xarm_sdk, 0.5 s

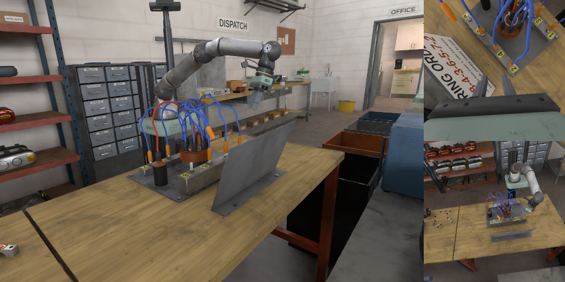R 691 -40 283, -18 -30 -94, -81 59 -3, 31. Base. Camera 1258 -883 444, -66 69 -29, 73 68 -5
arm.set_servo_cartesian([691.4, -40.1, 283.2, -177.9, -20.6, -126.7])
arm.set_gripper_position(239)
base.move(0.0, 0.0, 0.0)

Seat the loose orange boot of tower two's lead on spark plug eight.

arm.set_servo_cartesian([691.3, -41.9, 283.1, -177.9, -20.6, -126.7])
base.move(1.9, -103.1, -0.1)
